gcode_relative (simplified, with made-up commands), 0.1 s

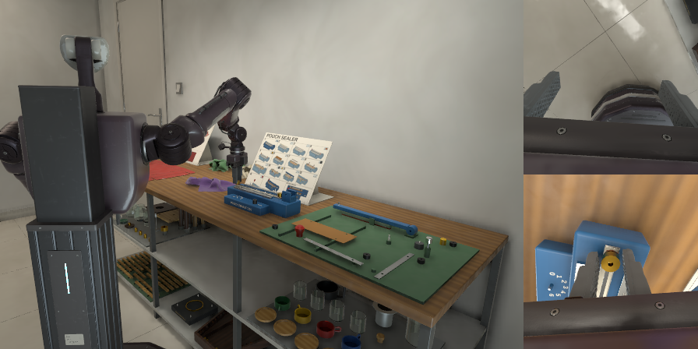R 553 -413 844, 0 0 -100, 86 -50 0, 26. L 554 185 648, 0 0 -100, 0 -100 0, 110. Base. Camera -967 -420 1237, 97 -7 -23, -6 -100 2

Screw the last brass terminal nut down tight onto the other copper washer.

T1 G91 G1 X0.0 Y-0.6 Z0.3 A0.2 B0.2 C11.3 S25.6
